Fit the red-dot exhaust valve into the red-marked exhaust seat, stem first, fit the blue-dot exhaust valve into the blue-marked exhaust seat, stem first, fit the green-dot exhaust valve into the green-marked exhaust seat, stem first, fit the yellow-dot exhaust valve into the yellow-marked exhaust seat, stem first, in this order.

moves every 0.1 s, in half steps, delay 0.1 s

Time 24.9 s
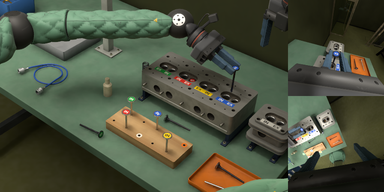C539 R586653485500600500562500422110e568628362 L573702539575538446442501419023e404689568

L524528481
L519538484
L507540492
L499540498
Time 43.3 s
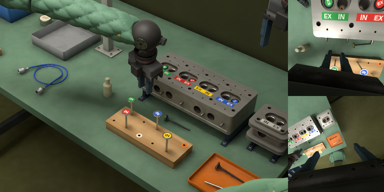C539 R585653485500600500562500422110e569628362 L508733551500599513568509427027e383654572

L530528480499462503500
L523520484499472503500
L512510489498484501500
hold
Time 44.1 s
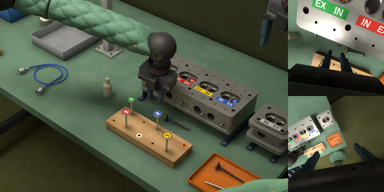C539 R585653485500600500562500421110e569628362 L514740547495599511584510447027e396657570

L547538469502502499500
R501498497 L541540475
L525538483
L508534494500500500500e529520492
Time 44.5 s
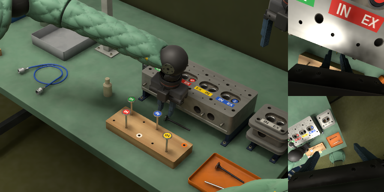C539 R586654485500600500562500422110e568629363 L523749542495599512584510447027e406661568

Re499504516 L498518496e521514494
hold
R497496499 L497496499
L497498499500500500480
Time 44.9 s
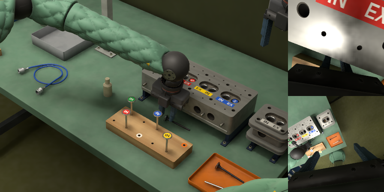C539 R585653485500600500562500422110e568628362 L524752542495599511584510447027e408662567

L500498500
hold
L499498498500500500497
hold
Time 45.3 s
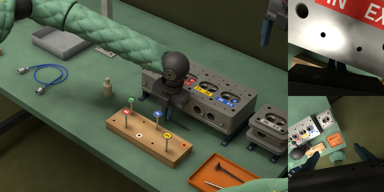C539 R586653485500600500562500421110e568628362 L524752542495599511584510447006e408662567

hold
L483498511500500500506
L467498523
L455498534
L450498539
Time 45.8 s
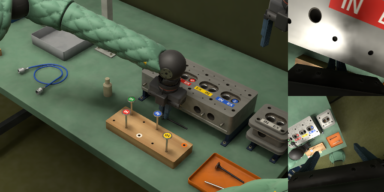C539 R586653485500600500562500422110e568628362 L521752544495599511584510447006e404663569

L448498540
L449498537
L448498535e463500507
L446498532
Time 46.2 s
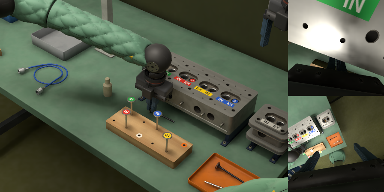C539 R585653485500600500562500422110e568628362 L511752553495599511584510446006e393663572

L446498525
L445498523
L449498519
L457498513
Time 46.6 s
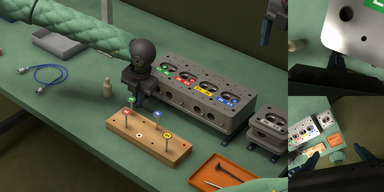C539 R585653485500600500562500422110e568628362 L499752559495599511584510447006e381662573

R500498496 L474498506
L491498500501500502520
hold
hold
